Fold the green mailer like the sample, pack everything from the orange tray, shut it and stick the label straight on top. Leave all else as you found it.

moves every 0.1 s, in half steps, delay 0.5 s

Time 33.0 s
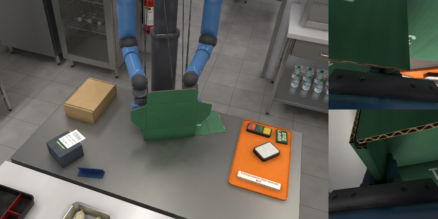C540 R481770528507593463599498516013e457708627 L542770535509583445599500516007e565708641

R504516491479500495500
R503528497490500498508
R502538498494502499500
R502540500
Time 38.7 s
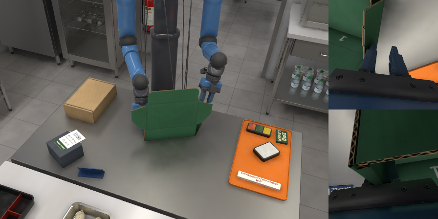C540 R481770527508587452599500516013e455708632 L550744544482595475596523516051e564708636

L477522495500500484500
L482528496501500484500
L490544492499500485500
L497558487496500489500
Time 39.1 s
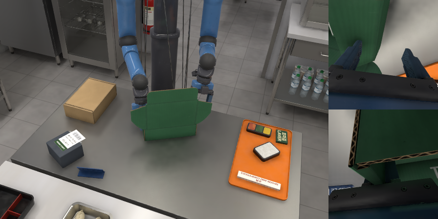C540 R481770527508587452599499516013e455708632 L544748543493596473598512517094e563708636

L504564482493500492500
L506562483491500496460
L505544489492500498460
L501524496494500499460
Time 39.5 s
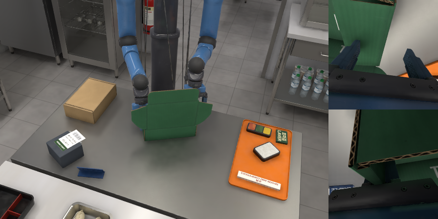C540 R481770527508587452599500516013e455708631 L541754542503596473599502517094e562708634

L500514498494500499460
L502514498496500499460
L502514498496500499460
L502514498496500499460
